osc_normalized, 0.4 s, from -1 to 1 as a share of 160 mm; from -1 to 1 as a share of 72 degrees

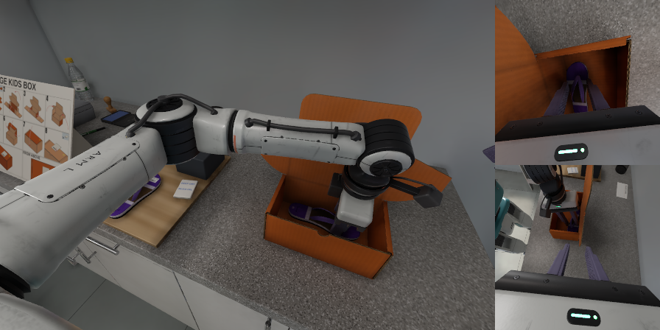R 556 -212 245, 0 56 -83, 100 0 0, 39. L 520 -23 41, 31 1 -95, -95 -2 -31, 45. Base. Head 25 38. Camera 148 37 444, 71 33 -62, 42 -91 0

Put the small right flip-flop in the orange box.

[0.000, 0.000, 0.000, 0.000, 0.000, 0.000, 0.38, -0.169, 0.045, 0.510, -0.002, 0.002, 0.008, 0.30, 0.000, 0.000, 0.000, 0.000, 0.000]
